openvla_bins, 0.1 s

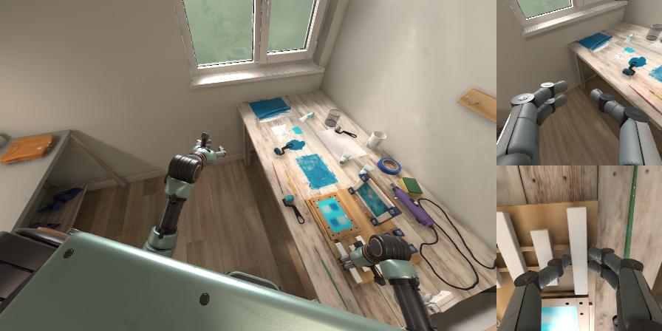R 398 379 654, 0 62 79, -96 21 -16, 25, tips 0 -21 145, 12 21 147, -12 21 147. L -141 -78 685, 16 -38 91, 95 32 -3, 34, tips 0 26 145, 12 -25 146, -12 -25 146. Base. Head 14 52. Camera 787, 0 -62 -79

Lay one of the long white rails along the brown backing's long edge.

128 128 128 128 128 128 41 128 129 128 128 128 128 128 129 128 128 128 128 128 128 128 69 128 128 128 128 128 128 128 128 128 128 128 128 128 128
